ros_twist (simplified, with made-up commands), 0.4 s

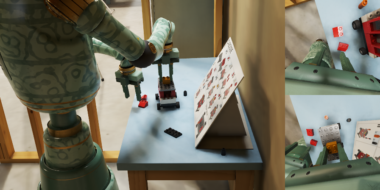R 450 53 860, 0 0 -100, 94 -35 0, 31. L 314 104 789, 11 7 -99, 55 -84 0, 50. Base. Camera -141 -1210 1440, 32 85 -42, 92 -39 -8

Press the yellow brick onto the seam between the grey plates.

right_twist: {linear: {x: -0.003, y: -0.001, z: -0.024}, angular: {x: 0.00, y: 0.00, z: 0.00}}
right_gripper: {position: 0.000}
left_twist: {linear: {x: 0.000, y: 0.000, z: 0.000}, angular: {x: 0.00, y: 0.00, z: 0.00}}
left_gripper: {position: 0.050}
cmd_vel: {linear: {x: 0.000, y: 0.000}, angular: {z: 0.000}}
